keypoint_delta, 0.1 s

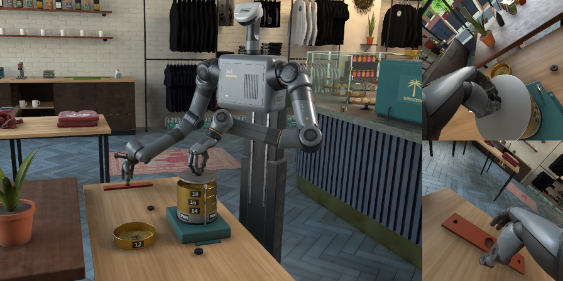R -420 702 2028, -7 100 -4, -33 1 94, 72, tips 17 2 123, 28 91 124, 6 91 124, -17 91 121. L -42 499 1581, 0 100 1, 84 -1 55, 16, tips 17 -29 123, 25 -61 125, 6 -64 125, -13 -55 121. Base. Camera 746, 0 23 97, 100 -2 0

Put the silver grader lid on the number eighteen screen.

R500500500502500496499500504t500500500i500500500m500500500r500500500 L500509500488500492512499508t506465485i498521491m500515494r500500500 B500500500
